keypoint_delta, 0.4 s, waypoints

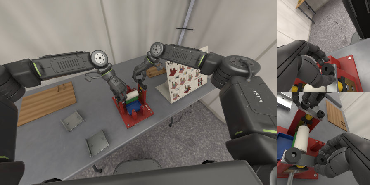R 6 400 431, 1 100 0, -100 1 -8, 18, tips 13 24 104, 20 55 105, 5 55 105, -9 34 53, -18 32 48. L -102 399 299, 0 100 0, -81 0 59, 30, tips 12 -18 104, 20 -61 105, 5 -61 105, -8 -34 55, -17 -33 50. Base. Camera 1327, 0 77 64, 100 0 0

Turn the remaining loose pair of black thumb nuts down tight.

R501499500473501479520500521t501523491i499490497m500490496r500500497l500500497 L500500500496501503503501497t500500500i500500500m500501500l499500499 B500500500
